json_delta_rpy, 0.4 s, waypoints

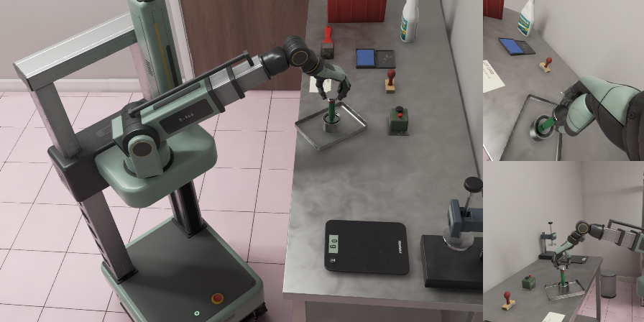R 292 560 144, 2 2 -100, 40 92 2, 34, tips 16 23 124, 20 72 126, 3 71 125, -12 65 122. Camera 1296 -431 1284, -60 37 -71, 61 79 -10

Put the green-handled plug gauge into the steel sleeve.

{"arm": {"position": {"x": -0.3, "y": -0.2, "z": -0.1}, "rotation": {"roll": 0.0, "pitch": -0.1, "yaw": -0.5}, "grip": 0.37, "thumb": {"thumb_x": -0.1, "thumb_y": -1.0, "thumb_z": 0.0}, "index": {"index_x": -0.6, "index_y": 0.6, "index_z": 0.0}, "middle": {"middle_x": 0.0, "middle_y": 0.7, "middle_z": 0.5}, "ring": {"ring_x": 0.0, "ring_y": 0.4, "ring_z": 0.0}}}
